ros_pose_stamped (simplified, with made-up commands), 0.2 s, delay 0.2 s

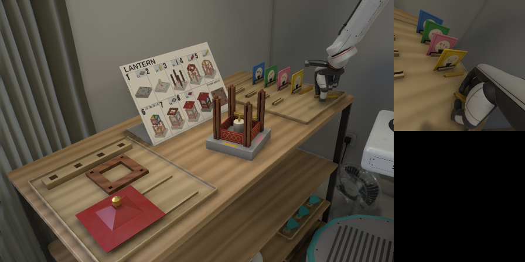R 432 -283 3, 2 -3 -100, 43 -90 4, 11, tips 24 43 154, 25 90 156, 9 62 105, -14 57 94, -30 55 85. Base. Camera 130 1059 585, 51 -70 -49, -82 -56 -6
pose: {position: {x: 0.4322, y: -0.2832, z: 0.0027}, orientation: {x: 0.976, y: 0.218, z: 0.006, w: 0.018}}
gripper: {position: 0.0112}
thumb: {thumb_x: 0.0243, thumb_y: 0.0434, thumb_z: 0.1544}
index: {index_x: 0.0246, index_y: 0.0902, index_z: 0.1564}
middle: {middle_x: 0.0092, middle_y: 0.0617, middle_z: 0.1054}
ring: {ring_x: -0.0137, ring_y: 0.0568, ring_z: 0.0943}
little: {little_x: -0.0305, little_y: 0.0554, little_z: 0.0848}
base: {forward: 0.0000, left: 0.0000, turn_left: 0.000}

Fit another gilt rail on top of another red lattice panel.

pose: {position: {x: 0.4321, y: -0.2832, z: 0.0027}, orientation: {x: 0.976, y: 0.218, z: 0.006, w: 0.018}}
gripper: {position: 0.0036}
thumb: {thumb_x: 0.0243, thumb_y: 0.0485, thumb_z: 0.1547}
index: {index_x: 0.0255, index_y: 0.0851, index_z: 0.1568}
middle: {middle_x: 0.0092, middle_y: 0.0617, middle_z: 0.1055}
little: {little_x: -0.0302, little_y: 0.0554, little_z: 0.0849}
